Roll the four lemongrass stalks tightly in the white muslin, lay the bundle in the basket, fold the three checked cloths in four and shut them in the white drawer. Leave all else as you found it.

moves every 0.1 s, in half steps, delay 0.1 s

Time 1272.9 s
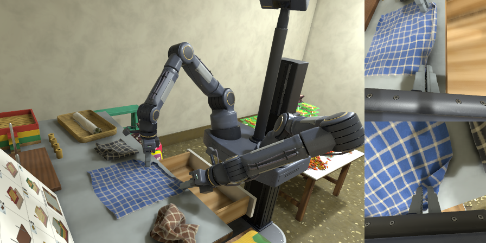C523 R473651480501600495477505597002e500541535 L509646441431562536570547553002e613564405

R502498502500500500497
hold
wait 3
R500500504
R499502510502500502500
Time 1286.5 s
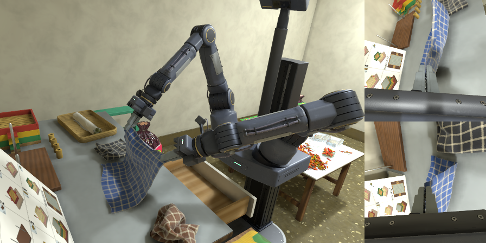C523 R450609478449577461560564548002e523521550 L490608426421554529561564546002e611551413

R464446473 L464446475
R462446472 L462444472
R462448472498500502500 L462446472
R462448472 L462448472498500502500
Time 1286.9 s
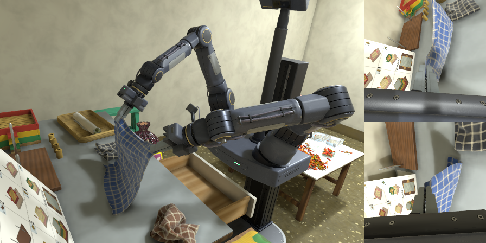C523 R442598472449577461560564548002e519523551 L482597420421554529561564546002e605549415

R463448470 L462448472
R463448470500500504500 L461448470498500504500
R463448470498500504500 L461448470
R461446470 L461448470
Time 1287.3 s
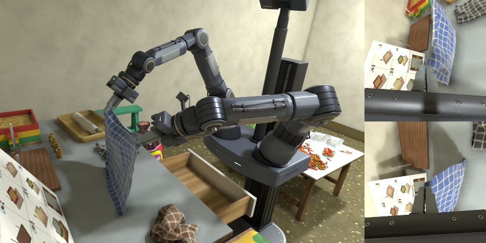C523 R434587466448576461559565547002e516525547 L474586414421554529560565545002e598550416

R462450474498500502500 L462450474498498502500
R464454475 L464452475498498504500
R476464482 L476464482
R483474488498500502500 L485474487
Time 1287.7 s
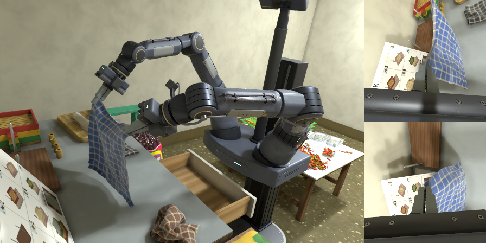C523 R426578460447575460559566546002e511530541 L466576408420553528559567545002e588552418

R492486495 L494488495
hold
L500498502
hold
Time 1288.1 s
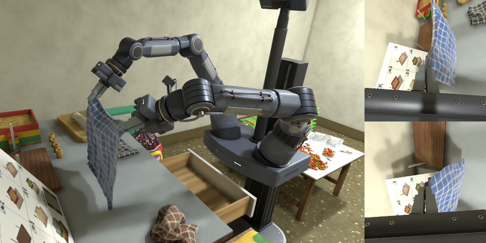C523 R424575458447574459558567546002e510531539 L464574407419552527559567545002e584553419

hold
hold
hold
hold
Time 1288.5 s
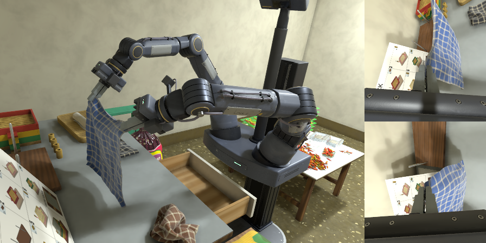C523 R424575458447574459558567546002e510531539 L464574407419552527559567545002e584553419

hold
hold
hold
hold
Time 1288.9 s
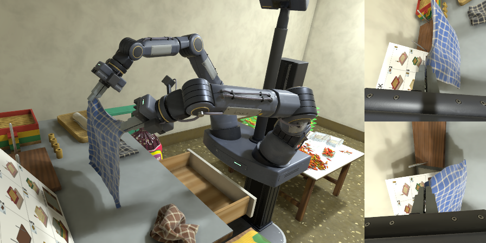C523 R424575458447574459558567546002e510531539 L464574407419552527559567545002e584553419

hold
hold
hold
hold
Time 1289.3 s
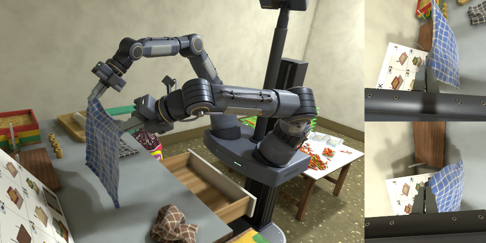C523 R424575458447574459558567546002e510531539 L464574407419552527559567545002e584553419

hold
hold
hold
hold
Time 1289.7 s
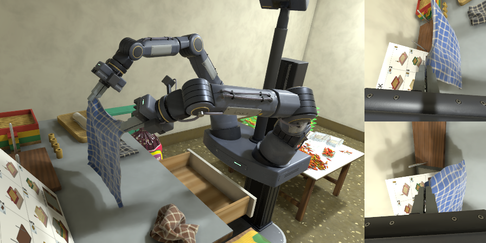C523 R424575458447574459558567546002e510531539 L464574407419552527559567545002e584553419

hold
hold
hold
hold
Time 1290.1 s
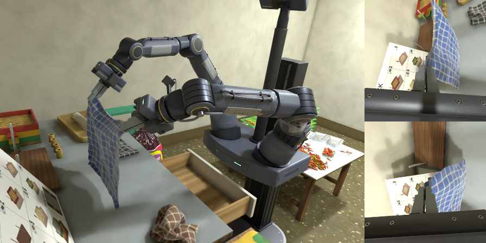C523 R424575458447574459558567546002e510531539 L464574407419552527559567545002e584553419

hold
hold
hold
hold
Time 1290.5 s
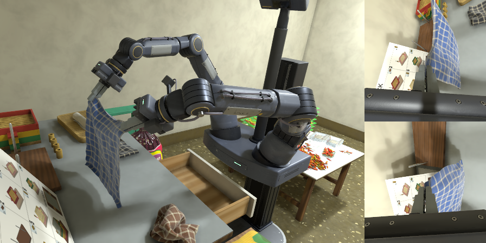C523 R424575458447574459558567546002e510531539 L464574407419552527559567545002e584553419

hold
hold
hold
hold
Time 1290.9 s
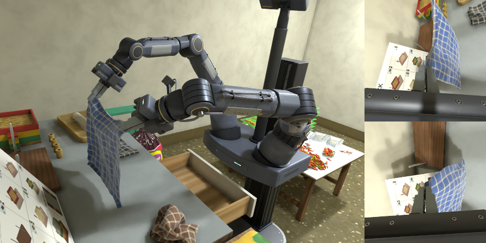C523 R424575458447574459558567546002e510531539 L464574407419552527559567545002e584553419

hold
R502502502502500500500 L504500502
R503514506 L506512503500502498500
R507528509502500498500 L512528505
R513542515502500496500 L517544510502500496500
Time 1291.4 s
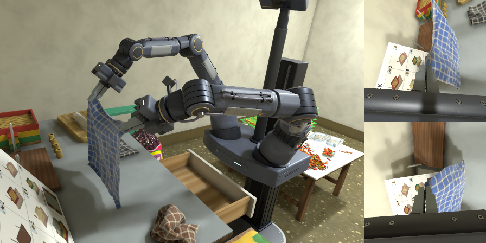C523 R424577459447575460558567546002e510531539 L464575407420553528559566545002e585553419

R520552520505500494500 L525552514505500494500
R530554527505500492500 L532552521505500494500
R537550530505498492500 L538548526505500494500
R539546532505498494500 L541546530505500494500
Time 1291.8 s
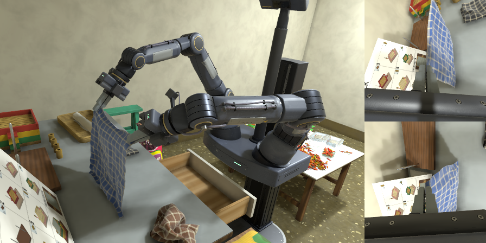C523 R428587462449577462561563548002e511530541 L469586409422555529562563547002e590553416

R541546530505500494500 L541548530505500494500
R539546530505500494500 L539546530505500494500
R541548532505500492500 L539548530505500492500
R539546532505500492500 L539546530503502492500
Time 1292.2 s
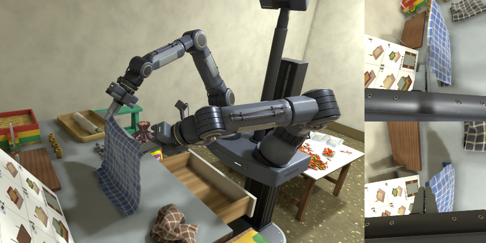C523 R436597468453581464563559550002e514527546 L477596415424557531564559549002e598552415

R539548532505500494500 L539548532503502494500
R541546530505500494500e505494512 L541544532505500494500
R543544532505500494500e505494512 L543544532505500494500
R541542532505500494500e507494511 L541542532505500494500
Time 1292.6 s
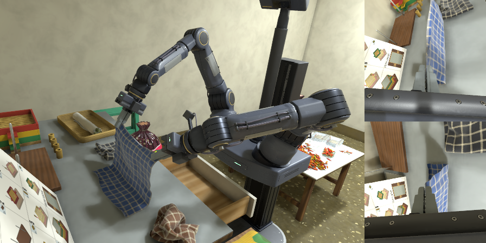C523 R444607475456584467565555552002e516525548 L485606422426559533567555550002e603551414

R541540532505500494500 L541540532
R545542534 L545540534502500496500
R545538536502500496500 L547538534502500496500
R545538536502500496500 L545538534502500496500
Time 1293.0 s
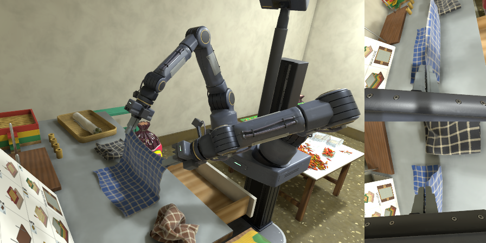C523 R453616481459586469567551553002e519523551 L494615428428561534568552552002e609551413

R545538534502500496500 L543538534502502496500
R545538534502500496500 L543538534502502496500
R545536534504500496500 L545538534502500496500
R545534534 L547534534502500496500
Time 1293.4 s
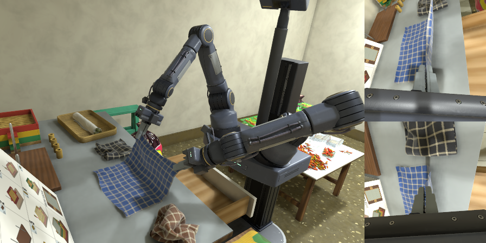C523 R462625488461587470568549554002e522521552 L503623435430562536570549552002e614551412

R549532537502500496500 L549532537502500496500
R551524539502500496500 L549524537502500496500
R552520541502500496500 L552520541502500496500
R552516541502500496500 L552514541502500496500
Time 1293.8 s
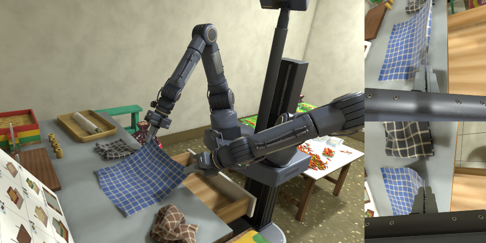C523 R472631496463589472570546555002e526520552 L513630442431563536571546554002e619552412

R554516541504500496500 L554514541502500496500
R551514539504500496500 L551512539502500496500
R547510536 L547512536502502496500
R537508530 L537508530
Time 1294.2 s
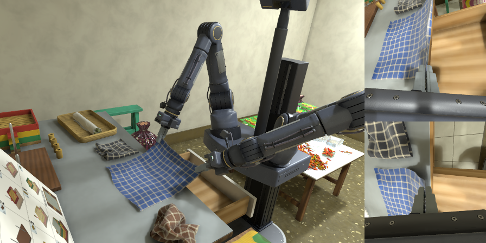C523 R482635504465590474570543556002e532518554 L523633450433564537571544555002e625550413

R524506520502500498500 L524504518502500498500
R511504511 L511502509
hold
hold
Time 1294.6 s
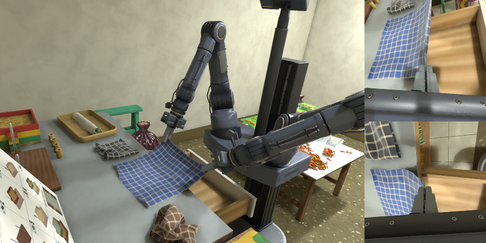C523 R488636508466591475571542557002e535516555 L529635455434564538572542555002e628550414

hold
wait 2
R509500511 L509500511
R516502522 L516502522
R518498526500500498500 L518498526500500498500
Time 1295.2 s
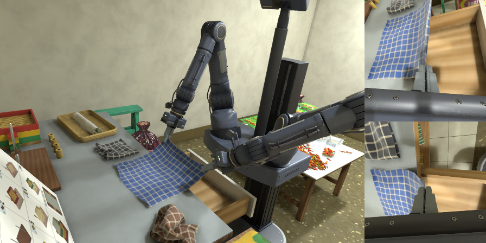C523 R488636508466591475571542557002e535516555 L529635455434564539572542555002e628550414

R510492519505500494500e488500545 L512490519503500494500
R494478503509500491500e471506556 L496476504507500491500
R479466490511502487500 L479466488511500487500
R472462479511500485500 L468462479511500485500
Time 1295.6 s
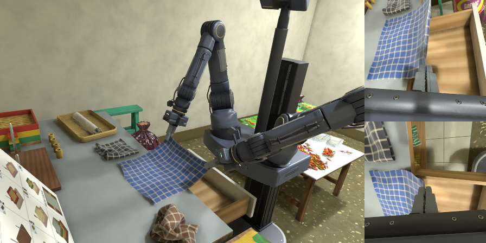C523 R490634512469593478572538558002e534516562 L531633459436566540574538556002e628547416

R470466475509500485500 L466466477511500485500
R464472473509500485500 L464472473511500485500
R461478470509500485500 L463478470511500485500e460494502
R461482470511500485500 L461482470511500485500
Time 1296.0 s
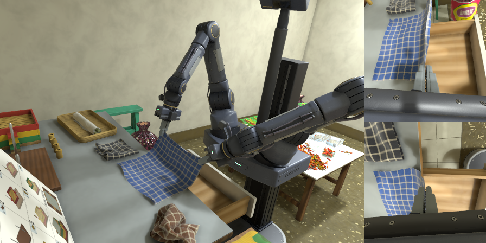C523 R483627507480597485576525560002e529518563 L524626453443569546577525558002e622543419

R461484470511500485500 L461482470509500487500
R459488470511500485500 L459488468509500485500
R459496470511500485500 L457496470511500485500
R459502470511500485500 L457502470513500485500
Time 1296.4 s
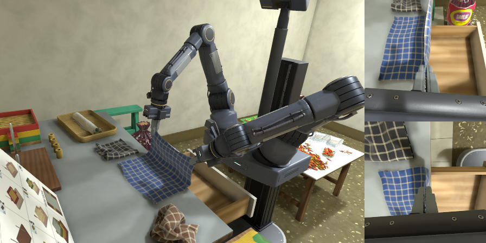C523 R475624500491599493578512561002e522521554 L516623447451570551579512560002e613544418

R461506470511500485500 L459504470511498485500
R461508470511500485500 L461508470511498485500
R459512470511500485500 L459512470511500485500
R462520472509500487500 L462520472511500485500
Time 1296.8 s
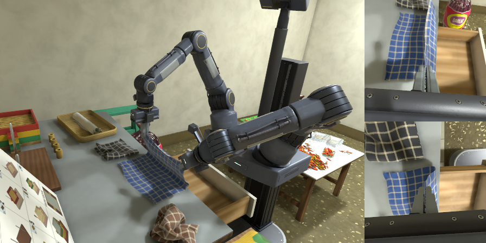C523 R466625493502600502579497562002e513529542 L506624440458571557579498561002e602550415

R466528475509500487500 L466526475509500487500
R470530477509500487500 L468530477507500489500
R470530479509500489500 L470530477507500489500
R477522484507500493500 L477522486507500491500
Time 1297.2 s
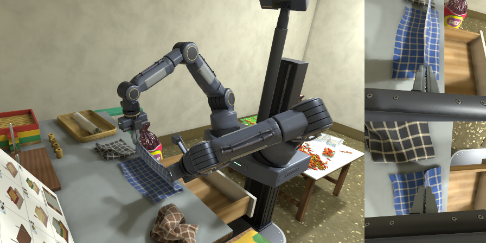C523 R458631487512599509578484561002e504540531 L499629434466570563579485560002e591560412

R487514491 L487514491505500494500
R494506495500500498500 L494506497
L500500500
hold
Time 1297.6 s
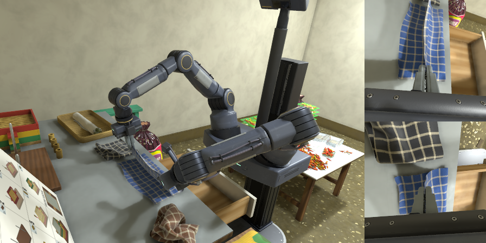C523 R455634485516598512577480560002e500547526 L495633431469569565578479559002e585565412

R502498502
hold
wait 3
R496506500502500498500 L496506500498500496500
R490512495504500496500 L492514499497502490500
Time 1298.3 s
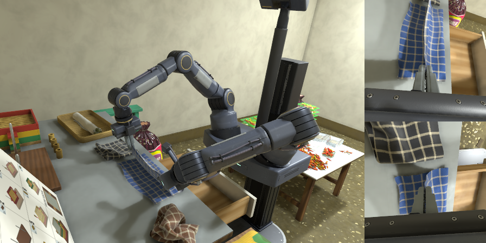C523 R455634485516598512577480560002e500547526 L495633431469569565578480559002e585565412

R483522492505500492500 L486524497495504486500
R481524490505500492500 L482528496494504483500
R479528490507500493500 L482532496494504483500
R481530490507500493500 L484532497494504483500
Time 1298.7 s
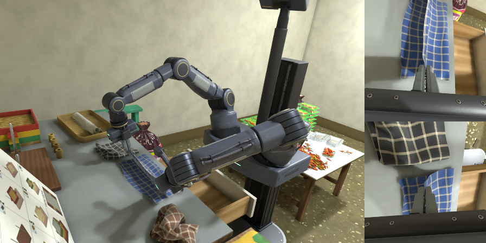C523 R451638483521597515576474560002e496555522 L492638430477574564577474558002e577568414

R483532492505500492500 L486532495494504483500
R486532495505500492500 L486532495495504486500
R490526495505500494500 L490526497497502490500
R494516497 L496516498499500494500
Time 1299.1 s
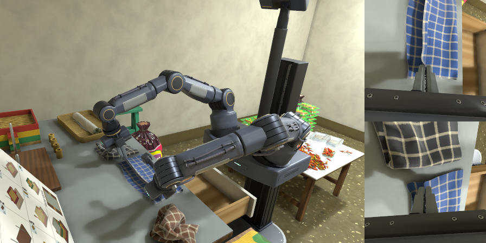C523 R447645481526595519574468558002e491569517 L489645429487578561576468557002e567575418

R500506500 L500506500
R502500502
hold
hold
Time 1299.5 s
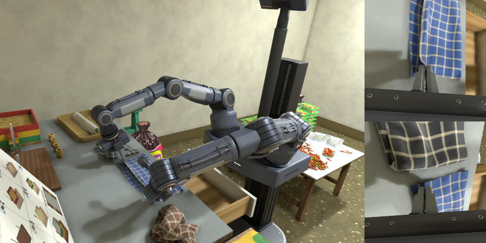C523 R446648480527594520574466558002e490574516 L488646429490579561575465557002e565578419

hold
L502504502
R502498502500500500520 L502504502498500500520
hold
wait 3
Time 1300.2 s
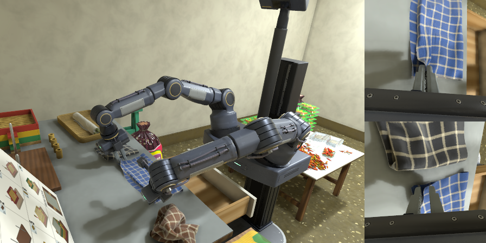C523 R446648480527594521574466558014e490574516 L488647429490579560575466557002e564578420

hold
hold
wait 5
R494498495495500506500 L495498493495502506500
R487496489491500511500 L489494485487502509500
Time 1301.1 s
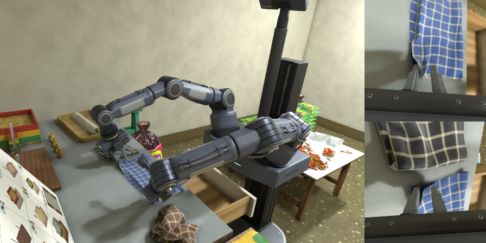C523 R446647480527594521574466558022e490574516 L488647429490579560575466557022e565578419

R481490484486500519500 L486488477479502510500
R481482486484500523500 L486482475475504510500
R489466491484500523500 L494468481471504507500
R498454500486498517500 L503456490470504503500
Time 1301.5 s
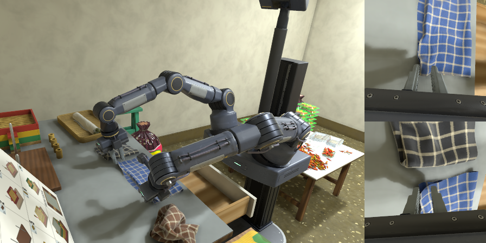C523 R443646477516598512577480560022e492566518 L485645424486585550578478559022e565574421

R507448509489496515500 L512452497470502499500
R508450517491492511500 L518452504472498495500
R512452525493484507500 L525456510476494494500
R513458531496478504500 L531458515481490492500
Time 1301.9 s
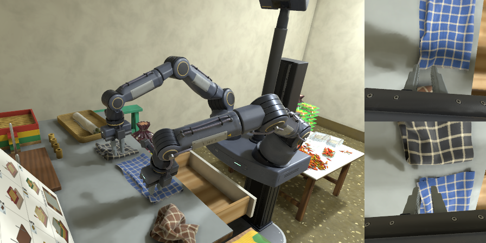C523 R443636478505600504577494564022e497552524 L487636423486594531578491561022e568560425

R517458536496474504500 L535460517481488490500
R517460536496476504500 L535460517483488490500
R515460536498476502500 L533460517483488490500
R513464533498478502500 L531462515485490491500
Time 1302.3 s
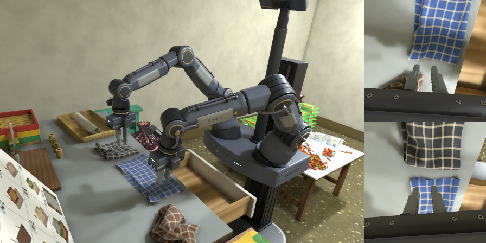C523 R446628485501600501565498576022e501541533 L493628426490598517573495568022e573547431

R512472525500482502500 L523472512487492493500
R508480517500490502500 L517482508490494495500
R505490507500494500500 L510490505
R502496504
